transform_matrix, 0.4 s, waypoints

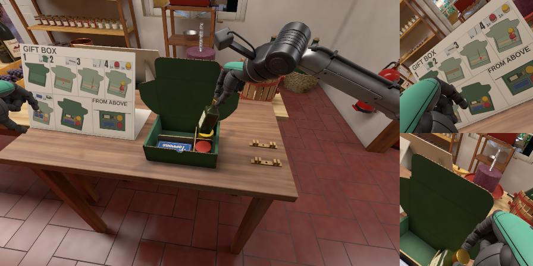R 553 -142 217, 11 32 -94, 99 -10 9, 9, tips 17 30 124, 15 63 126, 7 45 62, -10 43 56, -22 41 51. L 575 341 192, 26 -3 -96, -96 11 -26, 36, tips 15 -12 124, 15 -81 125, 6 -43 74, -10 -40 66, -22 -39 59. Base. Head -10 35. Camera 149 -15 484, 72 -14 -68, -17 -98 2
right matrix: 0.061 0.992 0.115 0.553 0.941 -0.095 0.324 -0.142 0.332 0.089 -0.939 0.217; gripper: 0.009; thumb: 0.017 0.030 0.124; index: 0.015 0.063 0.126; middle: 0.007 0.045 0.062; ring: -0.010 0.043 0.056; little: -0.022 0.041 0.051
left matrix: -0.117 -0.958 0.260 0.575 -0.993 0.112 -0.033 0.341 0.003 -0.263 -0.965 0.192; gripper: 0.036; thumb: 0.015 -0.012 0.124; index: 0.015 -0.081 0.125; middle: 0.006 -0.043 0.074; ring: -0.010 -0.040 0.066; little: -0.022 -0.039 0.059
base: 0.000 0.000 0.000
head: -0.174 0.612

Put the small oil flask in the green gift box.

right matrix: 0.262 0.953 0.154 0.624 0.883 -0.301 0.359 -0.021 0.388 0.042 -0.921 0.181; gripper: 0.000; thumb: 0.018 0.050 0.118; index: 0.018 0.043 0.118; little: -0.021 0.041 0.051
left matrix: -0.117 -0.958 0.261 0.575 -0.993 0.112 -0.034 0.341 0.003 -0.263 -0.965 0.192; ring: -0.010 -0.040 0.065; little: -0.021 -0.039 0.059
